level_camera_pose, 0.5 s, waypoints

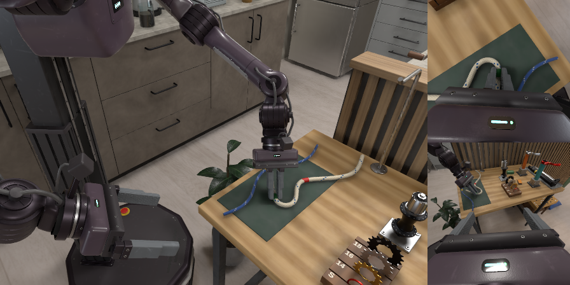R -88 419 334, 84 46 28, 37 -13 -92, 110. L 163 623 587, 3 85 -53, -100 0 -5, 11. Camera 643, 0 61 79, 100 0 0
R478605333584546528537487408110 L541656397503585447400500495011

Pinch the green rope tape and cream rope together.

R478605334584546528537487408110 L559612411514584447403500475000
